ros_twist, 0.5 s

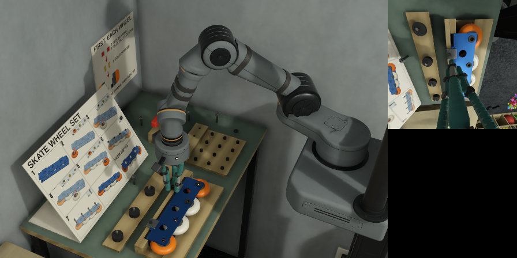R 509 137 82, 0 -1 -100, -75 -66 1, 17. Base. Camera -27 1135 1304, 32 -68 -66, -90 -43 1

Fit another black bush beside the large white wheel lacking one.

twist: {linear: {x: -0.097, y: 0.154, z: -0.009}, angular: {x: 0.00, y: -0.01, z: 0.40}}
gripper: {position: 0.000}
cmd_vel: {linear: {x: 0.000, y: 0.000}, angular: {z: 0.000}}
